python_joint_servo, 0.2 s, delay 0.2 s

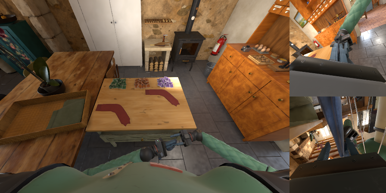R joints -12 54 -35 106 139 -66 62, 356 -217 825, -18 98 0, -98 -18 0, 49. L joints -1 27 -67 116 165 0 160, 330 -204 870, 35 -94 0, -67 -25 -70, 4. Torso joints 855. Base. Head 0 50. Camera 132 -4 1609, 64 0 -77, 0 -100 0
right.servo_j([-0.204, 0.947, -0.610, 1.858, 2.421, -1.144, 1.077])
right.gripper.move(0.049)
left.servo_j([-0.018, 0.475, -1.174, 2.021, 2.879, -0.002, 2.792])
left.gripper.move(0.004)
torso.move(0.855)
base.move(0.000, 0.000, 0.000)
head.move(-0.002, 0.872)

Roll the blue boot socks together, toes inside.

right.servo_j([-0.215, 0.998, -0.568, 1.816, 2.472, -1.231, 1.047])
right.gripper.move(0.056)
left.gripper.move(0.000)
